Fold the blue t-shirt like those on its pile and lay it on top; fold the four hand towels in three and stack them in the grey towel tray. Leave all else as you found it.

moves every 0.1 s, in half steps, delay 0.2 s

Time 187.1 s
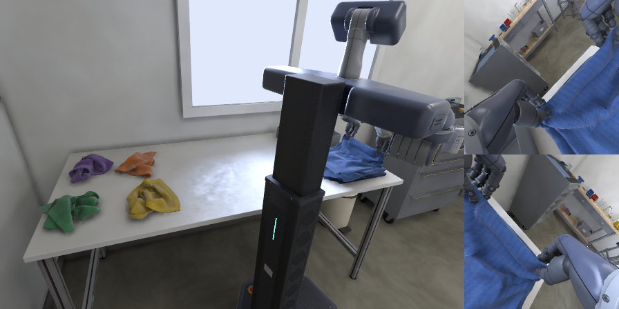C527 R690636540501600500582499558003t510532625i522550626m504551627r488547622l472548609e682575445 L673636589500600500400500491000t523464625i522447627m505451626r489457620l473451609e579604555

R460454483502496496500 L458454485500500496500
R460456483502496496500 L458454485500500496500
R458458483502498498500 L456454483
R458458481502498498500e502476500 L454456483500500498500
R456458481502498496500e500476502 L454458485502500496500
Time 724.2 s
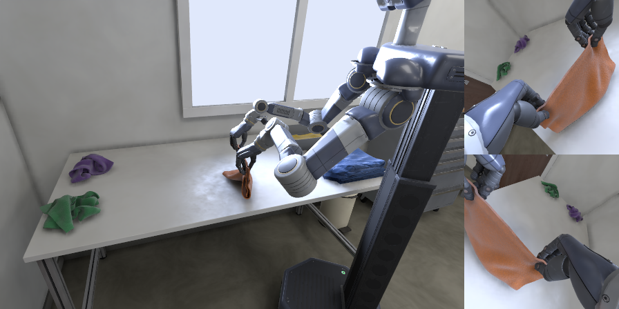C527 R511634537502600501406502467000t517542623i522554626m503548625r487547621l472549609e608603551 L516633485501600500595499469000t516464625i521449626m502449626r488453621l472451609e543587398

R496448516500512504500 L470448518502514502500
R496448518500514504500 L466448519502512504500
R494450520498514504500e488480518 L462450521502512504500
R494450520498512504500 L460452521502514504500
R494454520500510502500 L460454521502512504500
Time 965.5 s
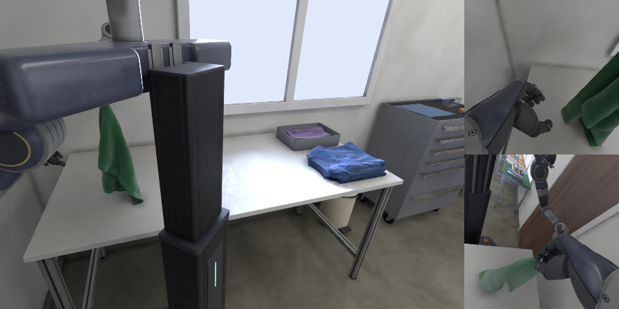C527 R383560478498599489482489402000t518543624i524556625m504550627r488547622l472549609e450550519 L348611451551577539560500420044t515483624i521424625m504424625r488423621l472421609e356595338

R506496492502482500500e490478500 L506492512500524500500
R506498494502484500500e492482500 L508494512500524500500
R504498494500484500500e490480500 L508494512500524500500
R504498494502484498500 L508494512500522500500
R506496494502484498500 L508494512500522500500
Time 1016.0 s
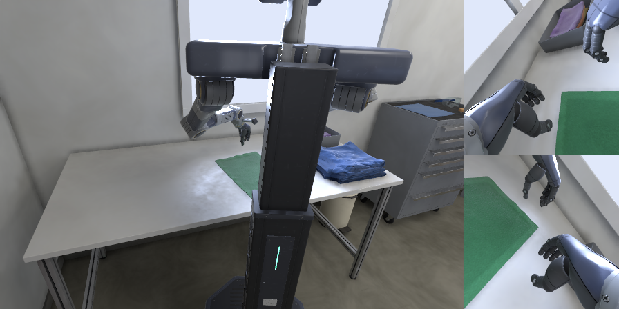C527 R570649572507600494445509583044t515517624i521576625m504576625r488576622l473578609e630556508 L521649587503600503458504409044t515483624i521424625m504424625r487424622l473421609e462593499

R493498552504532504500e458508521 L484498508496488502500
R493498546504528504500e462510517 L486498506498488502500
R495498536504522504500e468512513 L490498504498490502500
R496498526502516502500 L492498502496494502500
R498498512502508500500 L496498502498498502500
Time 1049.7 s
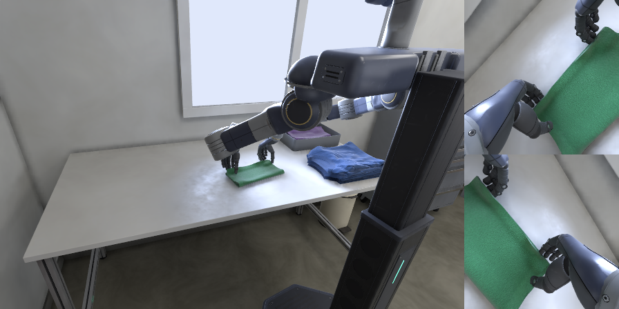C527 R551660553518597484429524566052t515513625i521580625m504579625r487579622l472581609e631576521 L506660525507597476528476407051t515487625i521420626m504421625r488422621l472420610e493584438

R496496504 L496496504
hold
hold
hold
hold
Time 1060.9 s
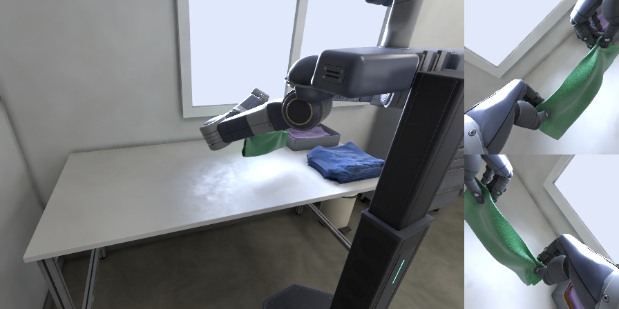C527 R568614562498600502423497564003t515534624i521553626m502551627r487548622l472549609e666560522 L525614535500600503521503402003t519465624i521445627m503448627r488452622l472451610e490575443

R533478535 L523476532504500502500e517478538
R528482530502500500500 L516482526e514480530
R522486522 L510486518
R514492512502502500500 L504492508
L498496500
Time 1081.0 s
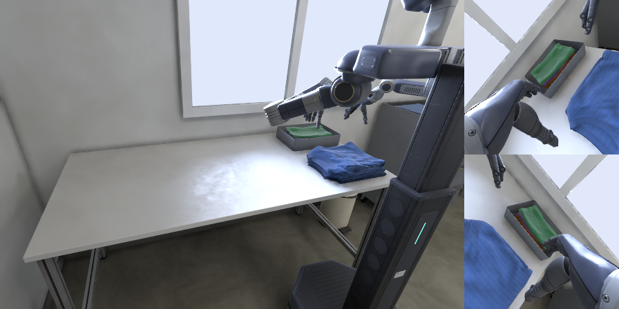C527 R677611582503600496440505580096t515488623i521604625m504607626r487607622l472604602e760558519 L613611562500600495499495400096t515512623i521395624m504394625r487393621l472396602e549579493

B437507500
B441507500
B447506500
B454505500
B462504500
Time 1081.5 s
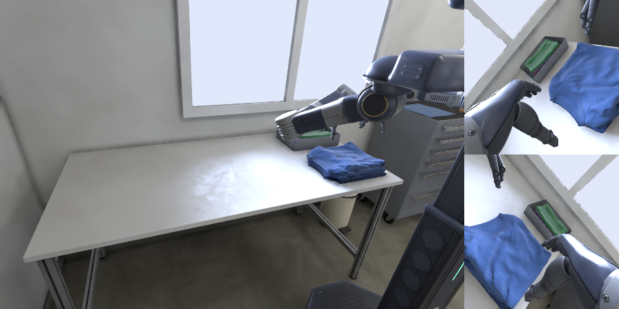C527 R683611547503600496440505580096t515488623i521604625m504607626r487607622l472604602e765559486 L619611528500600496499496400096t515512623i521395624m504394625r487393621l472396602e555579459

B471503500
B482502500
B492501500
hold
hold
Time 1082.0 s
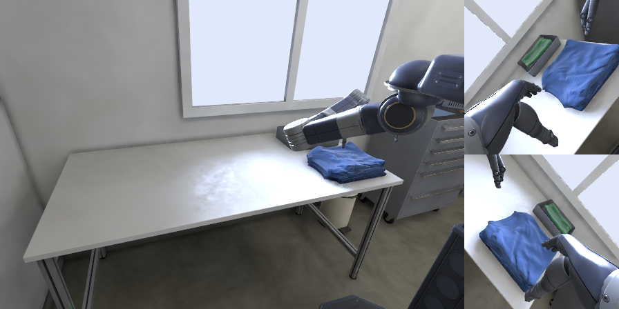C527 R685611531503600497440505580096t515488623i521604625m504607626r487607622l472604602e767559472 L622611511500600496499496400096t515512623i521395624m504394625r487393621l472396602e557579446

hold
hold
hold
hold
hold
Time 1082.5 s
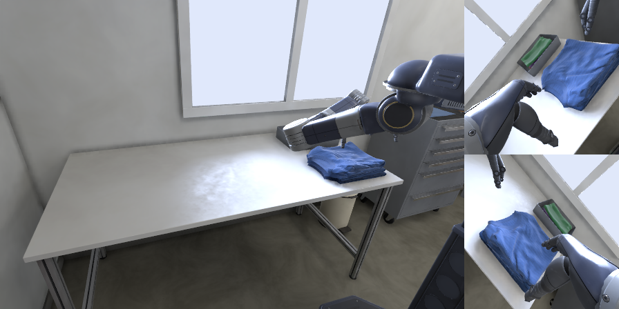C527 R685611532503600496440505580096t515488623i521604625m504607626r487607622l472604602e767558472 L622611512500600495499495400096t515512623i521395624m504394625r487393621l472396602e557579446

hold
R498500500
hold
hold
hold
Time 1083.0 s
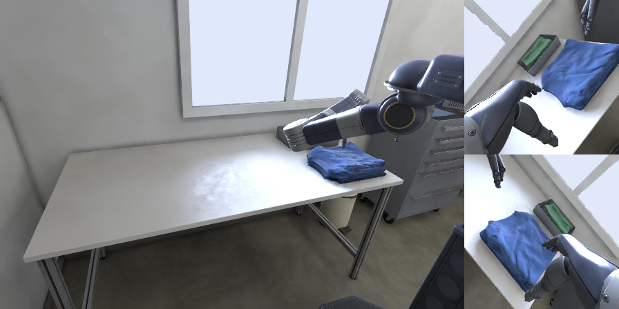C527 R685611532503600496440505580096t515488623i521604625m504607626r487607622l472604602e767558472 L622611512500600495499495400096t515512623i521395624m504394625r487393621l472396602e557579446

hold
hold
hold
hold
hold
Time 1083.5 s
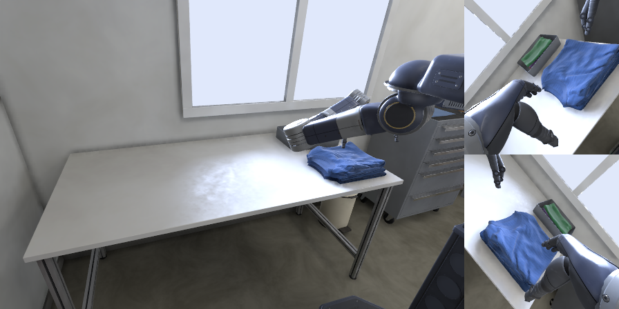C527 R685611532503600496440505580096t515488623i521604625m504607626r487607622l472604602e767559472 L622611512500600495499495400096t515512623i521395624m504394625r487393621l472396602e557579446

hold
hold
hold
hold
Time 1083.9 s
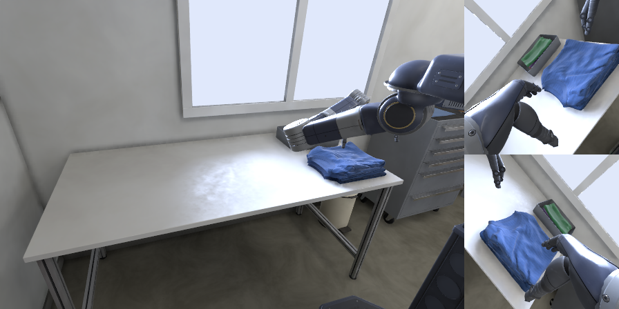C527 R685611532503600496440505580096t515488623i521604625m504607626r487607622l472604602e767559472 L622611512500600495499495400096t515512623i521395624m504394625r487393621l472396602e557579446

hold
hold
hold
hold
hold
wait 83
done
